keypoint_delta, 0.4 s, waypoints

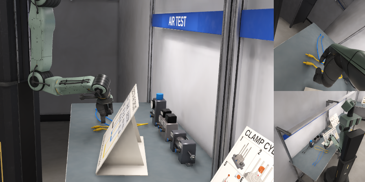R -152 508 1621, 11 99 9, -5 -8 100, 12, tips 22 35 128, 24 78 130, 8 52 90, -13 48 80. Base. Camera 565, 1 21 98, 100 -3 0

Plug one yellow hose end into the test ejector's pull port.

R498510514499501500493500508t500500499i500500500m500499500r499500500 B500500500
